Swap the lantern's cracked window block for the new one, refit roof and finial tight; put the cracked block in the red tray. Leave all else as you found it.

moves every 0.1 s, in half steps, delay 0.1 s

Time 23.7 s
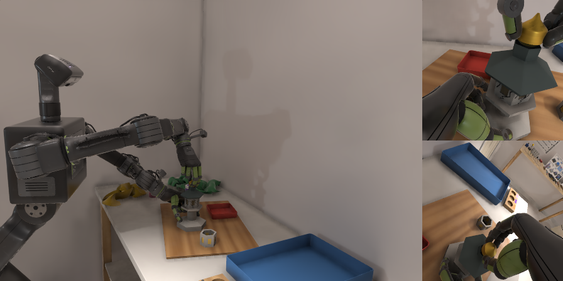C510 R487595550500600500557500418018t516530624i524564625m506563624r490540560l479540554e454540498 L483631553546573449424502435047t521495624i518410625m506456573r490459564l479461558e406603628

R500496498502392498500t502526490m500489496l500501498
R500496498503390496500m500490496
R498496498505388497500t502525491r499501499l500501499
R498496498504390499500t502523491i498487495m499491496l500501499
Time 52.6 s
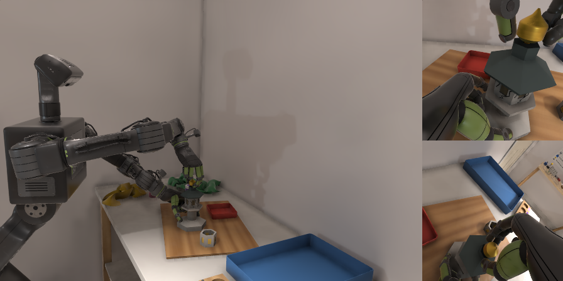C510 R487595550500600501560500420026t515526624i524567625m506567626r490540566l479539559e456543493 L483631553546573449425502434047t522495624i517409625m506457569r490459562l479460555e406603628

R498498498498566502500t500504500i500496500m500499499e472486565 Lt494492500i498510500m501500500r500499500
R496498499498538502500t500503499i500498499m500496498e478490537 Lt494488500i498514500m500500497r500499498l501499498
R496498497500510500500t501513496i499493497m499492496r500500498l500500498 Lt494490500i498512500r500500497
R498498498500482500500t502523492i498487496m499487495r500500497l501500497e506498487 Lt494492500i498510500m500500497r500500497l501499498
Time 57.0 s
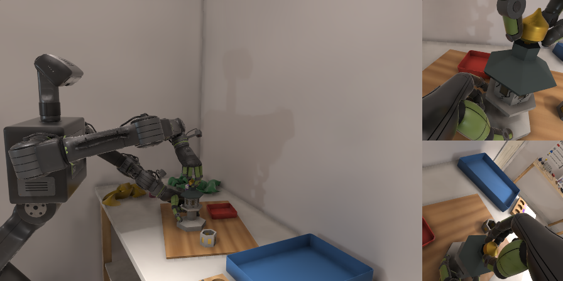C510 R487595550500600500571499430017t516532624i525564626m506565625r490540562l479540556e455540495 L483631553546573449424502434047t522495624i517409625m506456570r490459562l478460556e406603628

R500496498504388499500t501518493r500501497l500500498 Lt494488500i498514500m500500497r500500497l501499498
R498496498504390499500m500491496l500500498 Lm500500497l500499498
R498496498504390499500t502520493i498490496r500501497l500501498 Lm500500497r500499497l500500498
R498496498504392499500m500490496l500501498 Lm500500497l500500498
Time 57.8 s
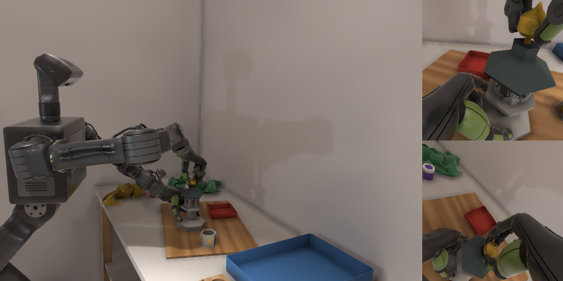C510 R487595550500600500570500572017t515532623i524563625m506565625r490542557l478542551e459543456 L483631553546573450424502434047t522495625i517409625m506456563r490458557l478458551e406603628

R500494500502464498500t503524491
R498498500500482500500t503523491
Rt502517494i498490496m500491496r500501499
Rt501514496i498492497m500492497
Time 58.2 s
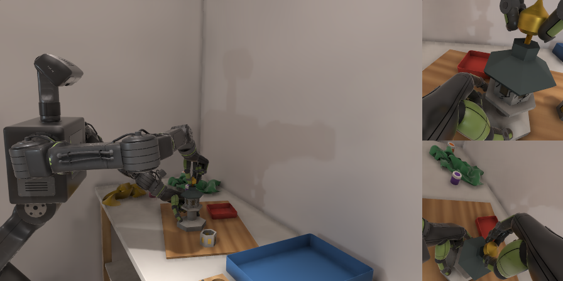C510 R488595550500600500550500586017t515532623i524564625m506565625r490543556l478542551e459546453 L483631553546573449424502435047t522495625i517409625m506455563r490458556l478458551e406603628

hold
Rt501513496m500493497
R498494500t501511497i499493499m500494498
R500486500t501510497i499494499m500495498
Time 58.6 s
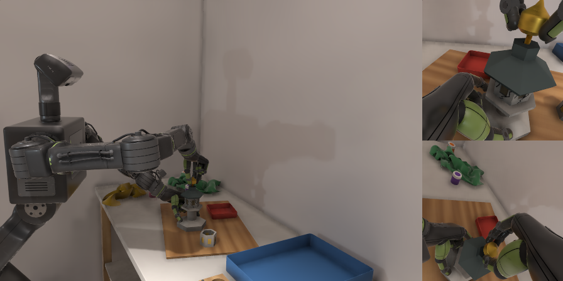C510 R487595550500600500550500586018t515531624i524564625m506564625r490543555l478542551e459547453 L483631553546573449424502435047t522495625i517409625m506455563r490458556l478458551e406603628

R500476498t501509497i499495498
R499472496i499495498m500496498
R492480485500506500500
R484494469500512500500t501510497m500495498
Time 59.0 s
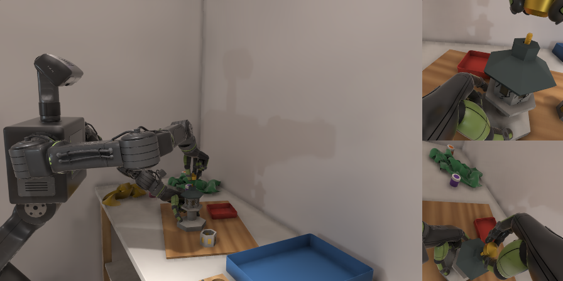C510 R487590549500600500551500586019t515531623i524564625m506565625r490543555l478542551e458545453 L483631553546573449424502435047t522495625i517409625m506455563r490458556l478458551e406603628

R476510446500520500500t501511497i499494498
R468524428500526500500m500494498
R467542426500532502500
R468558432498534502500
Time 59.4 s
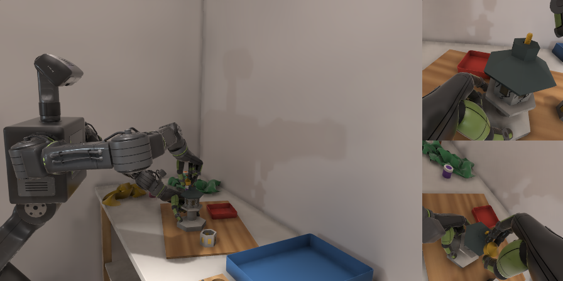C510 R482594537501600501564499577018t515531623i524564625m506565625r490543555l478542551e455544443 L483631553546573449424502435047t522495625i517409625m506455563r490458556l478458551e406603628

R473574441498534502500
R477586450498532502500
R480596459498528502500
R483596467498524500500
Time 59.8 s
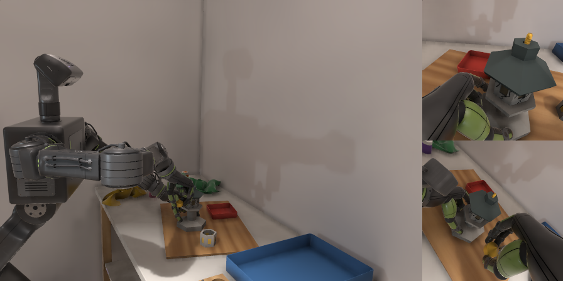C510 R477611525500600500581500559018t515531623i524564625m506565625r490543555l478542551e452551433 L483631553546573449424502435047t522495625i517409625m506455563r490458556l478458551e406603628

R489594476500518500500e498552500
R494592487500510500500
R497574493498504500500
R498550498
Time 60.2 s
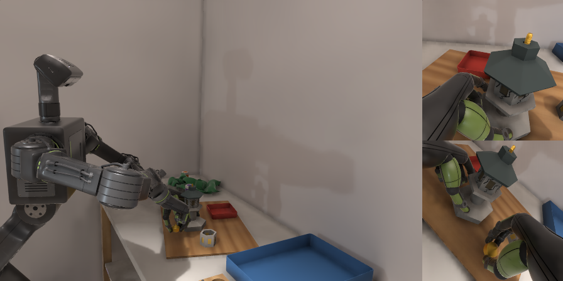C510 R475631520500600500587500549018t515531623i524564625m506565625r490543555l478542551e452562432 L483631553546573449424502435047t522495625i517409625m506455563r490458556l478458551e406604628

R498530500500500500500
R500516500t501508498i499496499m500496499
R500504500t500503500i500498500m500498500
R498502500t500499500i500501500m500501500
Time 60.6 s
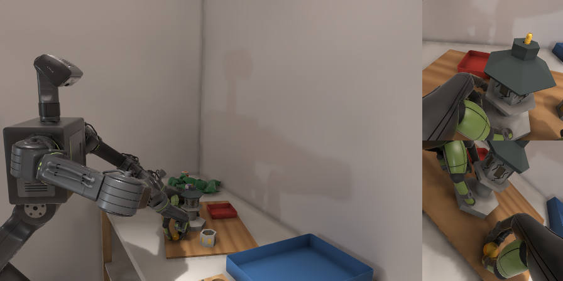C510 R475636520500600501587499549018t515530623i524563625m506564624r490543555l478542551e452567433 L483631553546573449424502435047t522495625i517409625m506455563r490458556l478458551e406603628

R498498500t500497500i500504500m500504500
R500492500t500496500i500506500m500506500
R500478500t500489500i500513500m500512500r500498504l501498502
R500468500t500490500i500510500r500499503l500499503
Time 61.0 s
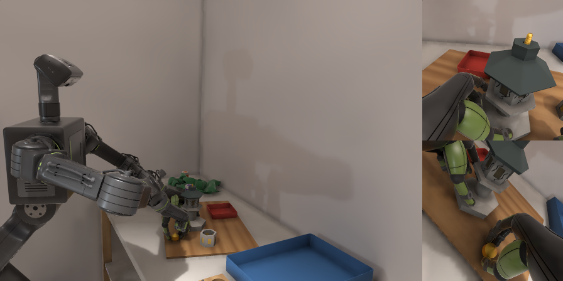C510 R475635520500600500587500549028t515526624i524568625m506569625r490543556l478542551e452567433 L483631553546573449424502435047t522495625i517409625m506455563r490458556l478458551e406604628

R500460500i499506500m501505500r500498507l500498505
R500454502m501501501r500499504
R500460502
R500472500r500500502l501500502
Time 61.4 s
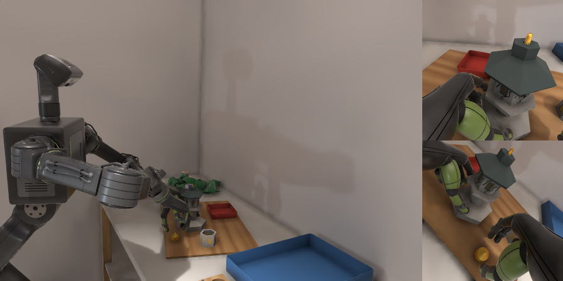C510 R475627520500600500587499549044t515517624i524577625m506577625r490541562l478539556e452562432 L483631553546573449424502435047t522495625i517409625m506455563r490458556l478458551e406603628

R500484500t500500501
Rr500500502
Rr500500502l500500502
hold
Rr500500502
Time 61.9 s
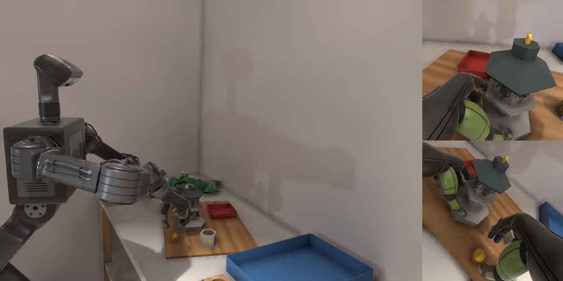C510 R475624520500600500587500549044t515517625i524577625m507577625r490541565l479539559e452560432 L483631553546573449424502435047t522495625i517409625m506455563r490458556l478458551e406603628

hold
hold
R500500502
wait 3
Ri500501501m500499500
Rt500494501i499508502m499492497
Rt500484501i496518502m498478482
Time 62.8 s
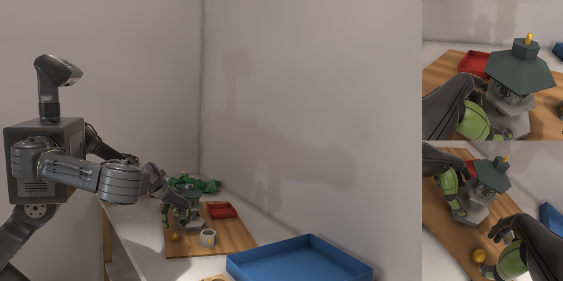C510 R475624520500600500587500549045t515517625i524578626m507576625r490541566l479539559e452560432 L483631553546573449424502435047t522495625i517409625m506455563r490458556l478458551e406603628

Rt500476499i494524499m499470463
Rt500477497i493519496m501477459
Rm501491470
Rm501498489
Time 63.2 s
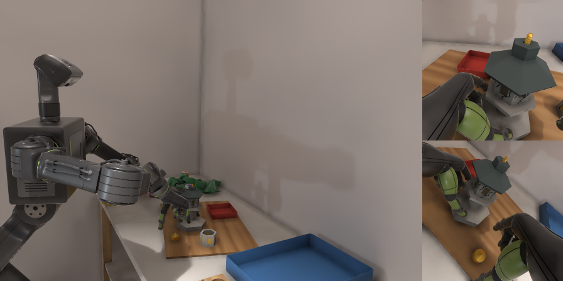C510 R475624520500600500587500549067t515491624i517603625m506544584r490541566l479539559e452560432 L483631553546573449424502435047t522495625i517409625m506455563r490458556l478458551e406603628

Rm500500495
Rm500500497
hold
hold
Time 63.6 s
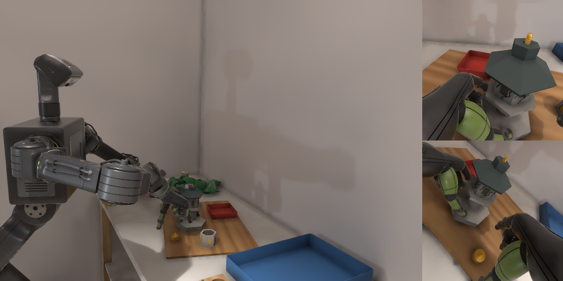C510 R475624520500600500587500549072t515488623i515605623m506544575r490541566l479539559e452560432 L483631553546573449424502435047t522495625i517409625m506455563r490458556l478458551e406603628

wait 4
R501492504502504500500t500516502i499483502
R503486507506508501500t500517502i499481502
R506474511510514502500t500514501i500484501
R510466516516520502500t500510500i500488500
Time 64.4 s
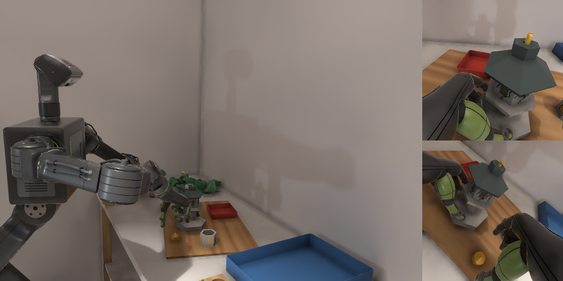C510 R476622521500600503589499545049t515502625i514589625m506544574r490541566l479539559e452560432 L483631553546573449424502435047t522495625i517409625m506455563r490458556l478458551e406603628

R511456522520526501500t500510500i500488500
R513452524520530503500t500511500i500495500
R514448526522530503500t500509500i500496500
R514448526522530501500t501501499i501495499m500500499r500500499
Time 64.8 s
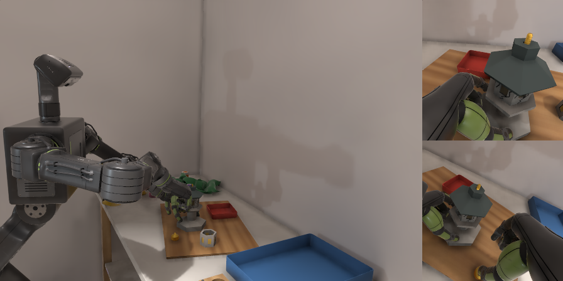C510 R478613527500598518596495526031t515514625i515578625m506543574r490541566l479539559e453559434 L483631553546573449424502435047t522495625i517409625m506455563r490458556l478458551e406603628

R512448526522530501500t500501500i500497500m501500500r500499500
R512450526524530504500t500502500i500497500m501500500
R514452528524532504500t500509499i501493499m500500498r500500498l500500498
R514454530522532503500t500503500i500498500m499500500r499500500l501500500
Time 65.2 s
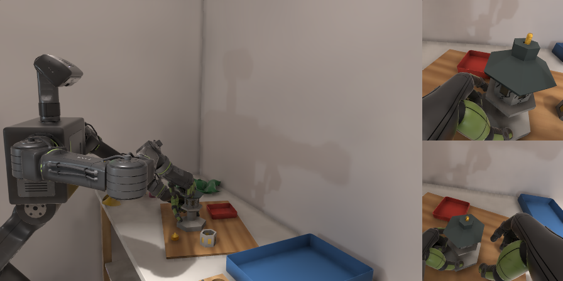C510 R481602533504594535600495503026t515517625i515574625m507543574r490540566l479539559e454558437 L483631553546573449424502435047t522495625i517409625m506455563r490458556l478458551e406603628

R515456533522530501500t500499500i500503500l500500501
R515462535522528501500r500500501e515492537
R515474535518526503500
R513484532514520502500
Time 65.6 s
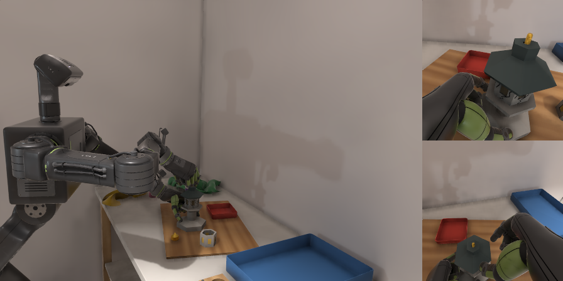C510 R484593541512587549598498480025t515519624i515575625m506543574r490540566l478539560e457557444 L483631553545573449424502435047t522495625i517410625m506455563r490458556l478458551e406603628

R509496524510512502500
R506500513
R503500505502502500500
hold
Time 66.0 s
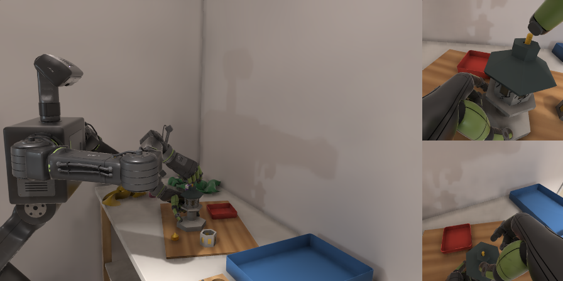C510 R486592546515584553596500472026t515518624i515575625m506543574r490540566l478539560e459558450 L483631553546573449424502435047t522495625i517410625m506455563r490458556l478458551e406603628

hold
R499508504
R501516508500502498500
R502528514
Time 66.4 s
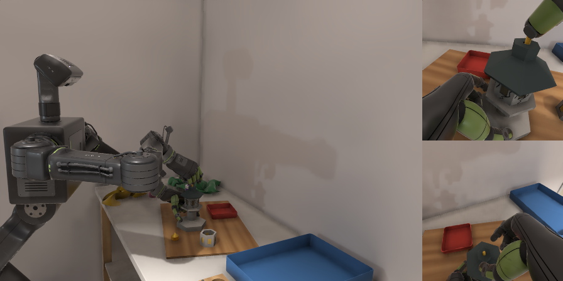C510 R486593546515584553596500472026t515518624i515575625m506543574r490540566l478539560e459558451 L483631553546573449424502435047t522495625i517410625m506455563r490458556l478458551e406603628

R502536516t500507500i500495500 Lt494489500i498513500r500499500
R500530512500502500500t500513500i500489500
R499518504t500513500i500489500
Rt500501499i500497500
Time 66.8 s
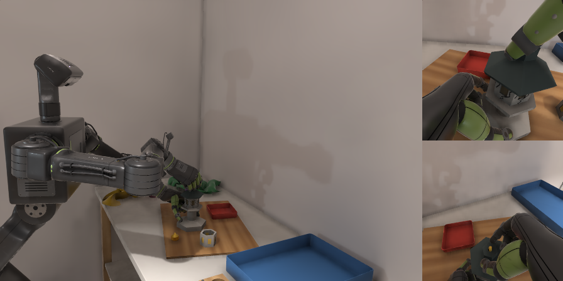C510 R487599550516583553596500471014t515527625i515568625m506543574r490540566l478539560e459562454 L483631553546573449424502435047t522495625i517410625m506455563r490457556l478458551e406603628

Rt500503499i500497499m500500499r500500499l501500499
Rt501510497i501490497m500500497r500500497l501500497
R500500500t501517495i502484495
Rm500500497r500500497l501500497
Rt501517495i502484495m500500497r500500497l500500498
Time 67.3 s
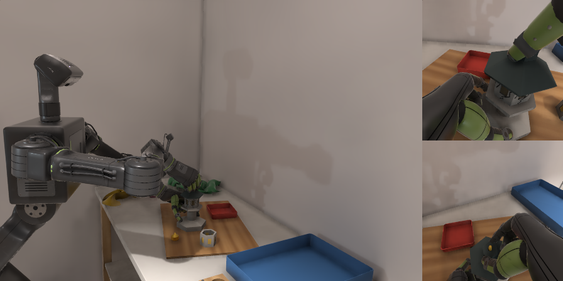C510 R487600549517583553596500471010t515530624i515566625m506543571r490540563l479539557e459562454 L483631553546573449424502435047t522495625i517410625m506455563r490457556l478458551e406603628

Rm500500497r500500497l500500498
Rm500500497r500500497l500500498
Rm500500497r500500497l500501498
R500494498
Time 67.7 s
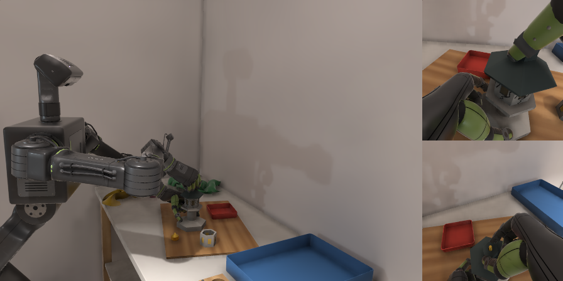C510 R487600549517583553596500471009t515530624i515565625m506544567r490540560l479540554e459562454 L483631553546573449424502435047t522495625i517410625m506455563r490457556l478458551e406603628

R500488498m500500497r500501498l500501498
R500476500
R498466500 Lt495490500i499512500
R498456500m500501499r499501499l500501498 L494512501t494493500i498509500m500500503r500501502l500501501
